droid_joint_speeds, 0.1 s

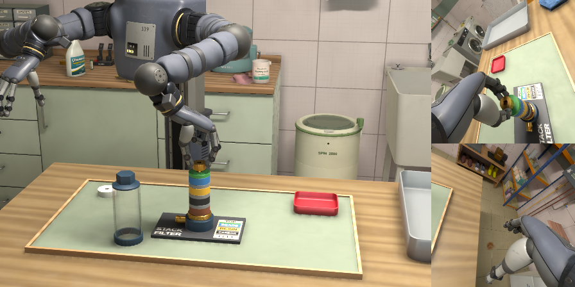R joints 81 15 -71 92 -134 94 -112, 593 7 241, 0 0 -100, 100 0 0, 96, tips 15 -12 123, 21 106 124, 4 106 125, -13 107 122, -28 104 102. L joints 97 51 -108 57 79 -112 143, 528 540 185, 1 0 -100, 78 -62 0, 23, tips 14 -27 124, 24 -65 125, 6 -65 125, -10 -42 56, -22 -42 51. Torso joints 747. Base. Camera 1604 1353 693, -77 -55 -33, -58 81 0

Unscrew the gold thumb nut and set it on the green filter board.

[-0.01, 0.01, -0.01, 0.01, -0.01, -0.01, 0.01, 0.00, 0.000, 0.000, 0.000, 0.000, 0.000, 0.000, 0.000, 0.000, 0.000, 0.000, 0.000, 0.000, 0.000, 0.000, 0.000, 0.07, -0.35, -0.55, -0.84, 0.80, -0.02, 0.46, 0.91, 0.000, 0.000, 0.000, 0.000, 0.000, 0.000, 0.000, 0.000, 0.000, 0.005, -0.015, -0.015, 0.000, 0.000, 0.000, 0.008, 0.000, 0.000, 0.00]
